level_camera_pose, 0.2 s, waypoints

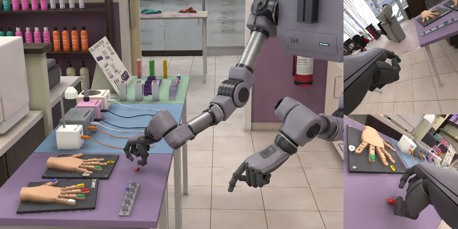R -145 714 1710, -13 99 9, -65 -15 75, 10, tips 15 29 109, 22 64 109, 5 44 74, -11 40 66, -27 38 60. L 206 614 1267, -11 99 6, 96 9 27, 0, tips 27 -83 88, 26 -110 121, 5 -41 64, -11 -37 59, -27 -37 55. Base. Camera 739, -1 30 95, 100 2 0
R464678678487599509435485575010t500500500i500500500m500500500r500500500l500500500 L552654567489599506596509527000t500500500i500500500m500500500r500500500l500500500 B500500500

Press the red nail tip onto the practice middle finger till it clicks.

R461680679480597514436476573010t500500499 L551654567i500499500m500501500
